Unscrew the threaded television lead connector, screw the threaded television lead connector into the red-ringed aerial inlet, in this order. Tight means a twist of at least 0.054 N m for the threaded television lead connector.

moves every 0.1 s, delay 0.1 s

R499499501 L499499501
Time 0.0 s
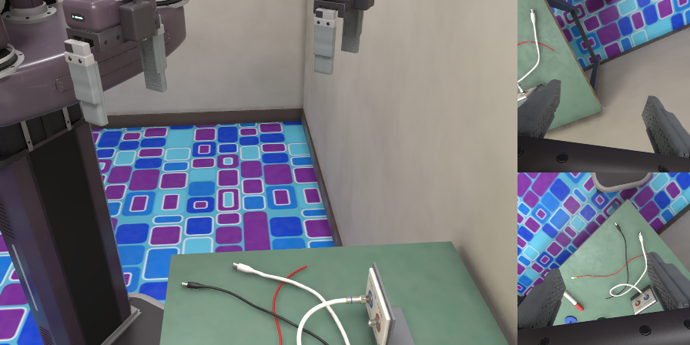C534 R457569391500600500551500586094e413463410 L529577443501600500552500585094e485474472

B499498504
B498492515
L498499500 B496484530
B495477543
B494471555
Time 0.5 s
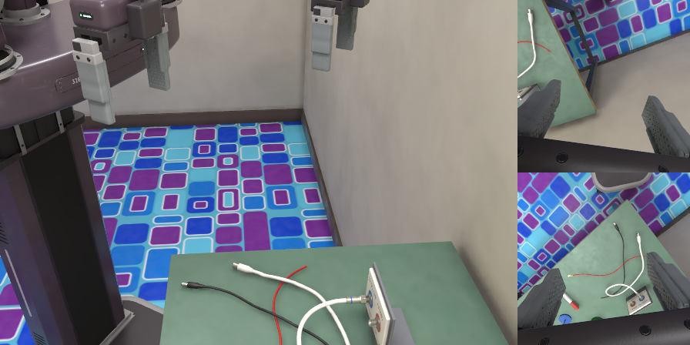C534 R459569392499600499545501589094e413463408 L527577447500600499547500589094e482474473

B493466564
R499500499 B492462570
B492461573
B492462572
B493464567
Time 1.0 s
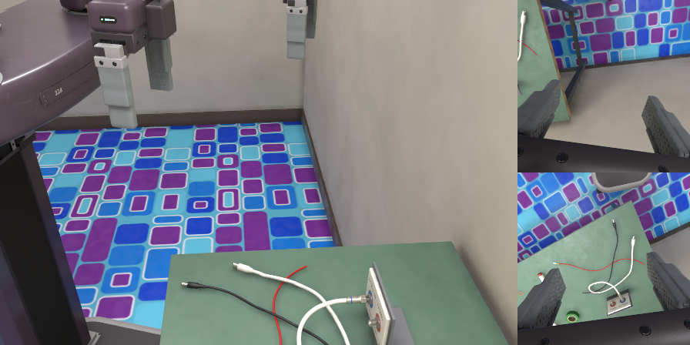C534 R463569390500600500519500598094e416463393 L513577462501600500520500598094e463474476

B494468560
B494473550
B495480538
B497488524
B499495510
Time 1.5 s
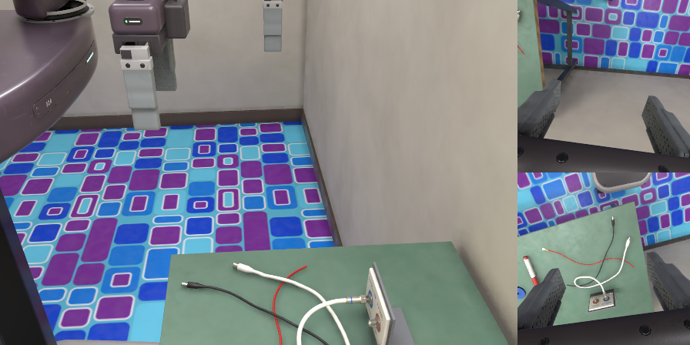C534 R466569389500600500502500600094e419463385 L504577469501600500504500600094e452474474

hold
hold
hold
hold
hold
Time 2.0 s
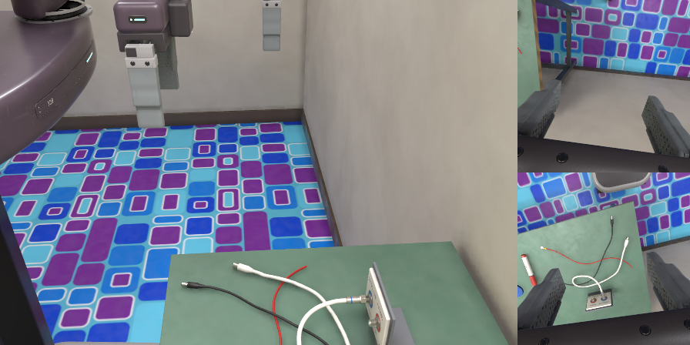C534 R467569390500600500502500600094e419463384 L504577470500600500503500600094e451474474

R500500499
R506503499500500499500
R515507498500500497500
R524512495499500495500
R533519492499499492500
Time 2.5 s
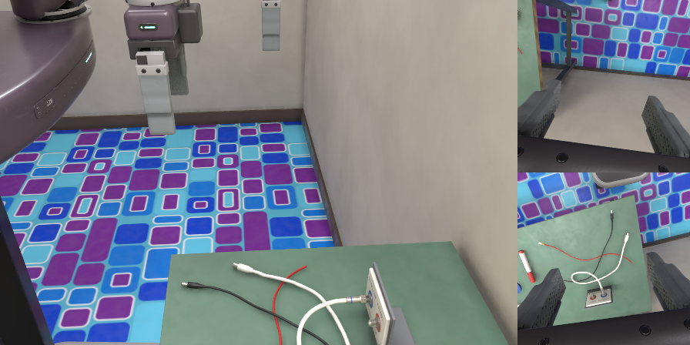C534 R472571389502600500502500600094e422463384 L504577470501600500503500600094e451474474

R541525490499499491500e541511500 Le500501500
R546530489499499489500e546516498
R548535487499499488500e549522496 Le500501500
R548539485499498487500e550528494 Le500502500
R546543484499498486500
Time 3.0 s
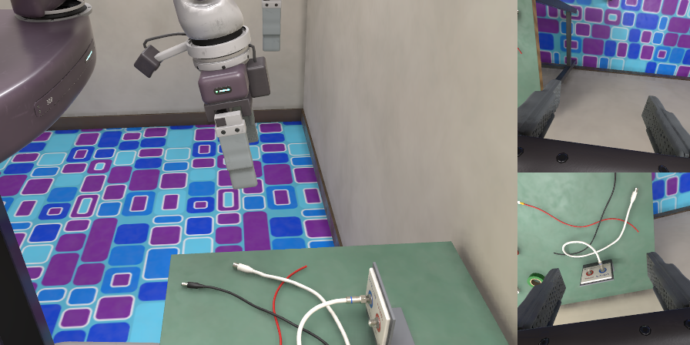C534 R498590383521598499499502600094e450475382 L504577470500600500503500600094e451475474

R541545485500498486500
R536544485500498487500
R530542485501498487500
R523539487501498488500
R516533491501499490500
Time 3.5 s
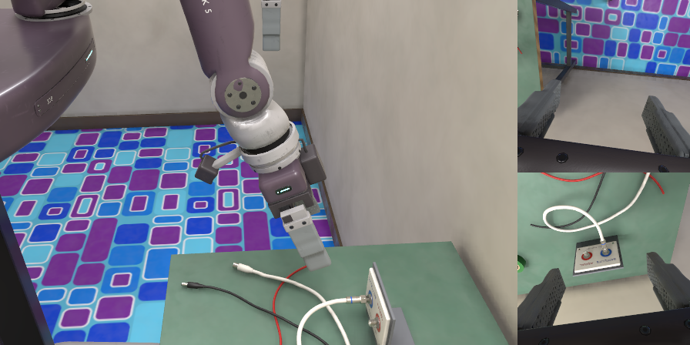C534 R516612376540592501496501600094e467493377 L504577470501600500503500600094e450474474

R511527493501499492500
R506519495501499494500
R503511498500499496500
R501504499
R499500500500500499500
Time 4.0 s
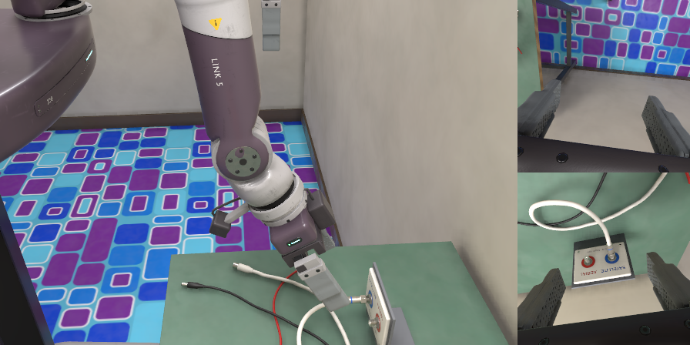C534 R521623373549587503494500600094e474507373 L504577469501600500503500600094e450474474

hold
R499499500
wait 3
R498498501
hold
hold
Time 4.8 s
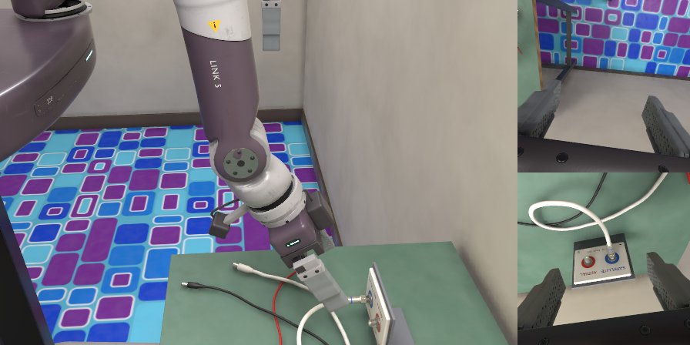C534 R521623374550587503494500600094e474507373 L504577469500600500503500600094e451475474

hold
R504506501504500500496
R508513502508500500500
R511517502512500500496
R511519502516500500500
R510519503517499500496
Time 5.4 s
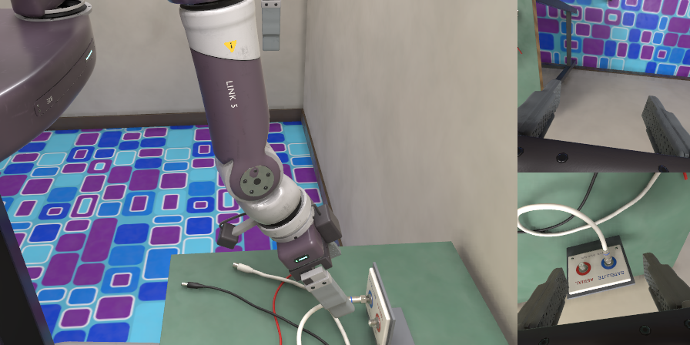C534 R525628374549586512494489599086e477513369 L504577470501600500503500600094e451475474

R508518504517499501500
R507516505518500501496
R507514507517500501500
R505511507514500500496
R503507505511500500500
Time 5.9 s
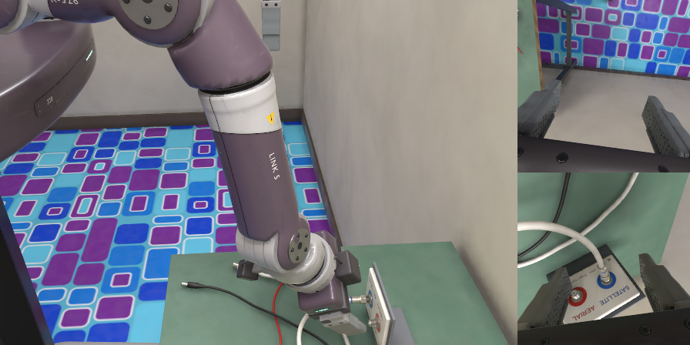C534 R530638377547579539494459591078e480528360 L504577469501600500503500600094e450474474

R501503503506500500496
hold
R499499501500500500496
hold
R499499500500500499496
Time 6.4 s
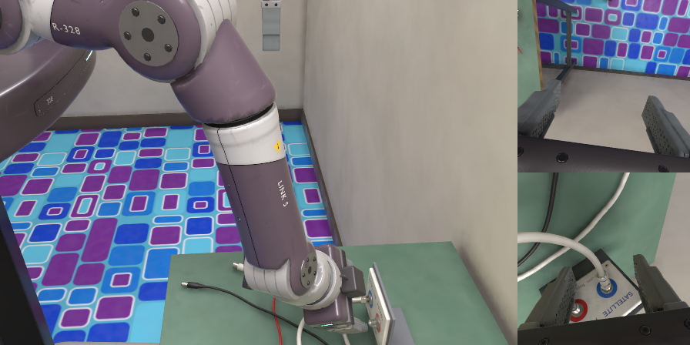C534 R531640378547575546495450587066e480533357 L504577469501600500503500600094e450474474

R499499500
R499499500500500500496
hold
R499499501500500500496
hold
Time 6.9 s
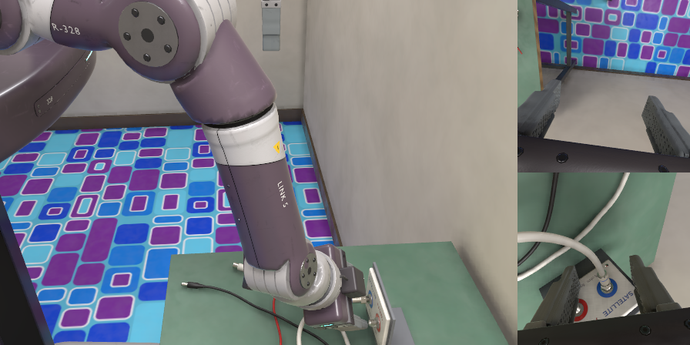C534 R531640378547575546495450586058e480533357 L504577469501600500503500600094e450474474

R499499501500500500496
hold
R499498500500500500496
hold
R499499500500500500496
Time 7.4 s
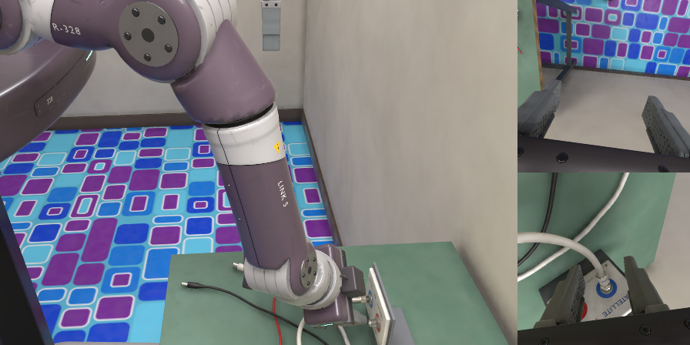C534 R531640378547575546495450586046e480533357 L504577469501600500503500600094e450474474

hold
R499499501500500500496
hold
R499499501500500500496
hold
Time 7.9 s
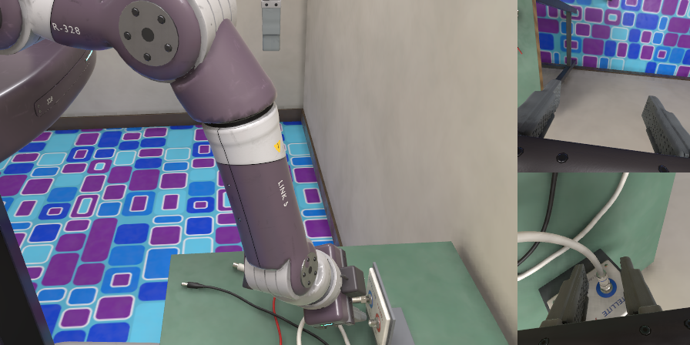C534 R531640378547575546495450586038e480533357 L504577469501600500503500600094e450474474

R499499500500500499496
hold
R499499500500500500496
hold
R499499501500500500496
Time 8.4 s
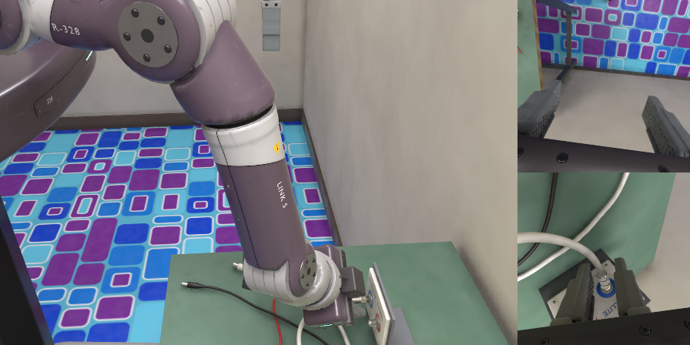C534 R531640378547575547494450586026e480533357 L504577469501600500503500600094e450474474

hold
R499499501500500500496
hold
R499499500500500500496
hold
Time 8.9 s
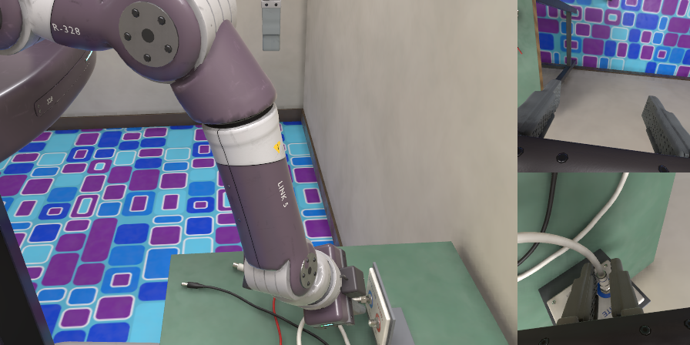C534 R531640378547575547495450586018e480533357 L504577469501600500503500600094e450474474

R499499500500500500496
hold
R499498501500500500497
hold
hold
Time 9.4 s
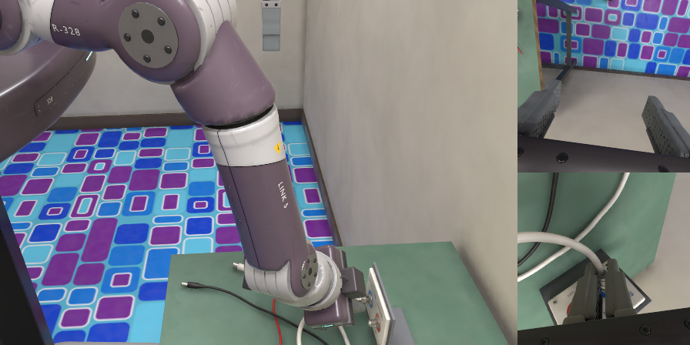C534 R531640378547575547495450586011e480533357 L504577469500600500503500600094e450474474

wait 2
R499499500494500499500
R500499499487500498500
R500499499481500498500
R500499498478500499500
R500499498476499499500
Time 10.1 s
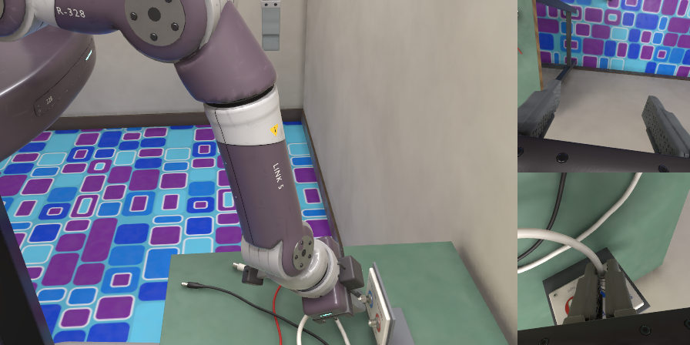C534 R531641377549582529494469595011e481528365 L504577470501600500503500600094e451475474

R500499498475499499500
R500498498476499499500
R500498499477499499500
R500498499477499498500
R500498499476499498500
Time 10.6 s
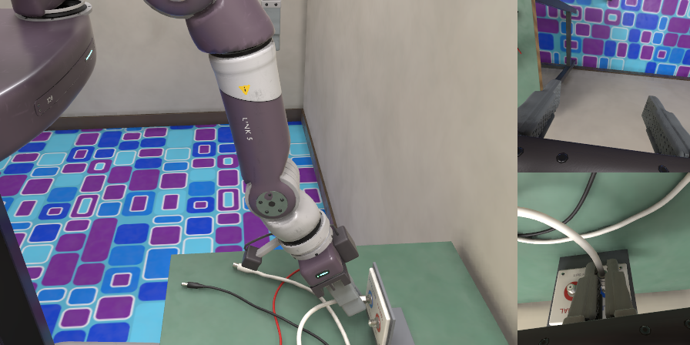C534 R531641376550586494494511599011e480526379 L504577470500600500503500600094e451475474

R500498499476499499500
R500497499476499499500
R499497498476498499500
R499497498476498498500
R499497498476499498500
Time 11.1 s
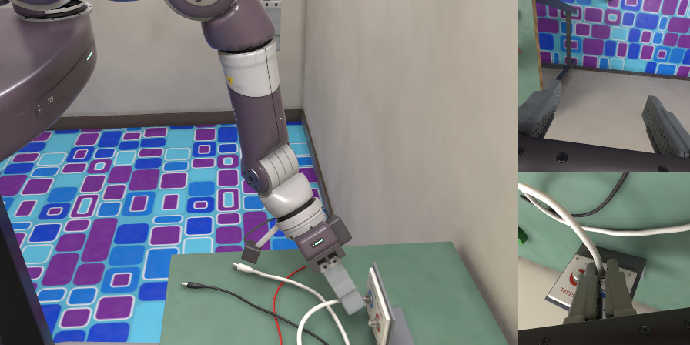C534 R531640375552573456495554584011e481533396 L504577470500600500503500600094e450474474

R498497499475499498500
R498497499475499499500
R498497499476499499500
R497497499480499499500
R497497500485499499500
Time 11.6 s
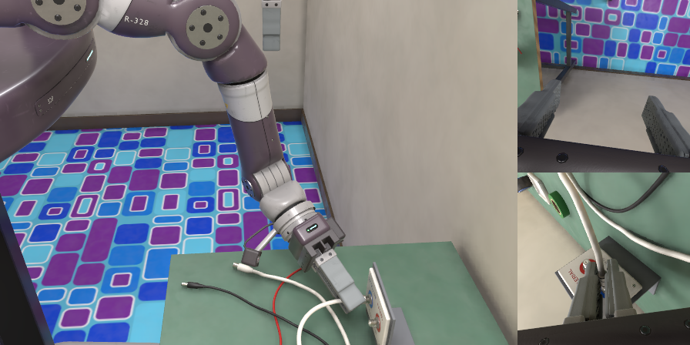C534 R532639374554544428497586550011e478550408 L504577470501600500503500600094e450474474

R497498500492500499500
R497498500497500500500
hold
hold
hold
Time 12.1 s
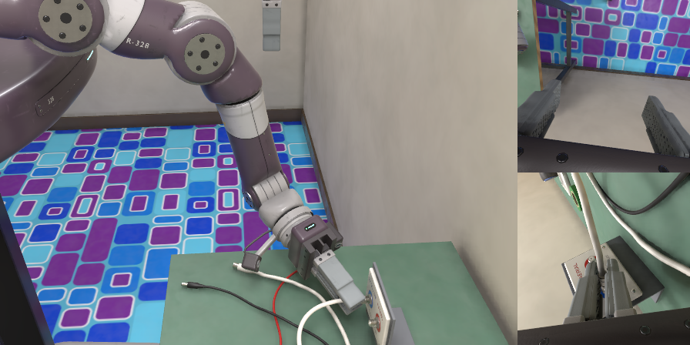C534 R532639374555532423497593537011e477557410 L504577470500600500503500600094e450474474

R498500501510499500508
R499501501522499501500
R501502501534500501500
R502502502542500502500
R501502503546500503500
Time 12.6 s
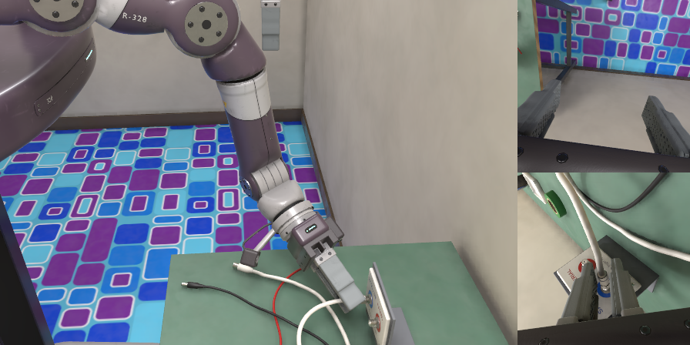C534 R532640375555559441496573569019e481538401 L504577470501600500503500600094e451475474

R500501503546500503500
R498500502537500503500
R497499501528500503500
R498499501524500502500
R499499501524500501500
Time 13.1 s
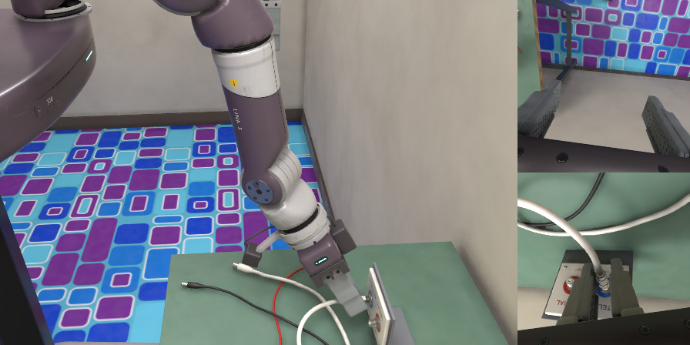C534 R532640377552585487494518598019e480526383 L504577469500600500503500600094e451475474

R499499501524499501500
R499499501525499502500
R498499502526499502500
R498499503529500501500
R498498504537500502500
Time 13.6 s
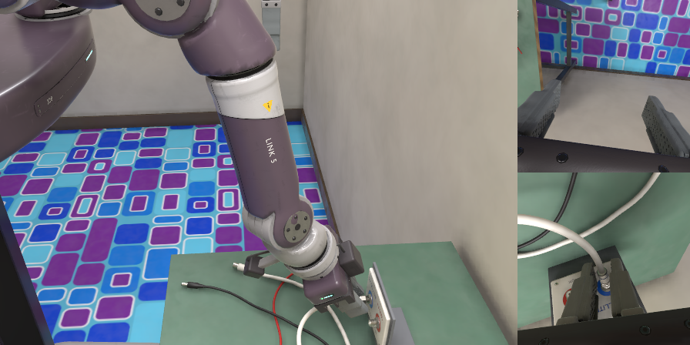C534 R532640377549584525494475597019e480528366 L504577469501600500503500600094e451474474

R497498504541499502500
R495498502536499502500
R495497501527499502496
R497498501515499501500
R498499501
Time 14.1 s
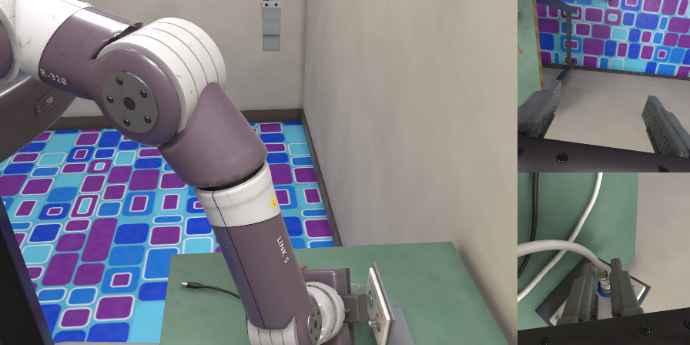C534 R531640378545556569496424565019e476546349 L504577469501600500503500600094e450474474

hold
hold
R499499500500500500496
hold
R499499500500500500497
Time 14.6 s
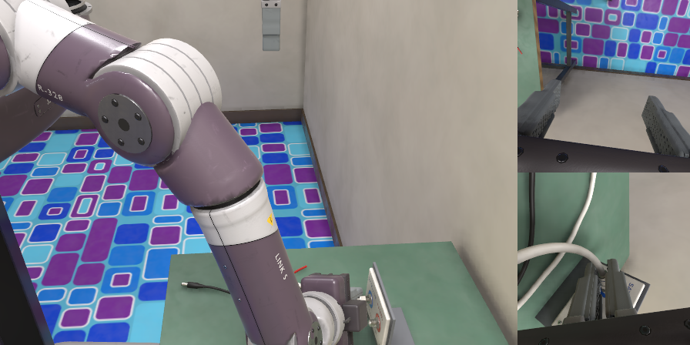C534 R531640378545553572496421561011e476548348 L504577469501600500503500600094e450474474

hold
hold
R499499500497500499500
R499499500490500499500
R500500500482500499500
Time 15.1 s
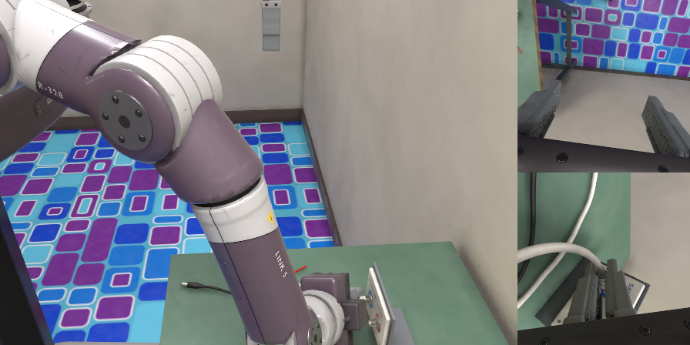C534 R531640378545555570495423564011e476548349 L504577469501600500503500600094e450474474

R500500499474500498500
R501500498468500498500
R501500498466500498500
R502500498468500498500
R501499498472499498500
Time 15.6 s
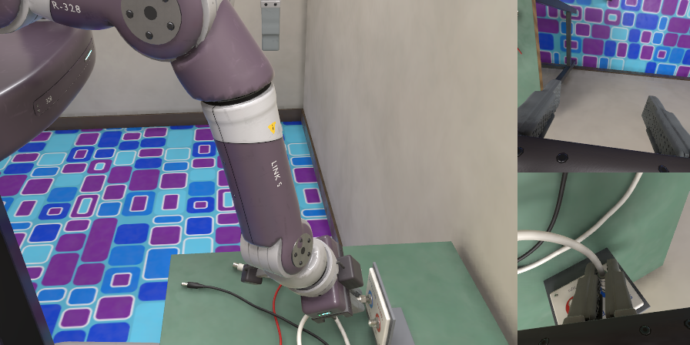C534 R531640377548582531495468594011e480530361 L504577470501600500503500600094e451475474

R501499498476499498500
R501499498478499499500
R501499499479499499500
R501499499480499499500
R501498499479498499500
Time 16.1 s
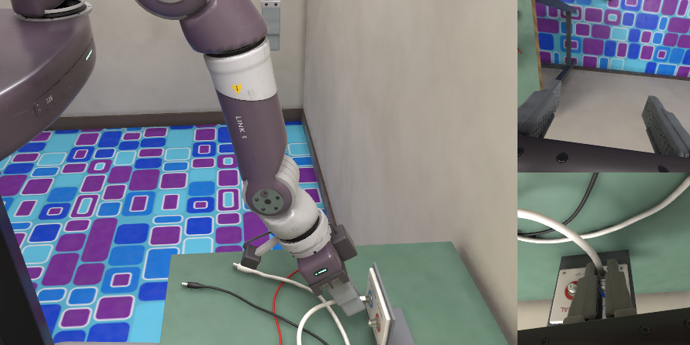C534 R531641376551586492495513599011e478526379 L504577470500600500503500600094e451475474

R502498499474498498500
R501498498469499498500
R501498498467499498500
R501497498466499498500
R501497498466498498500
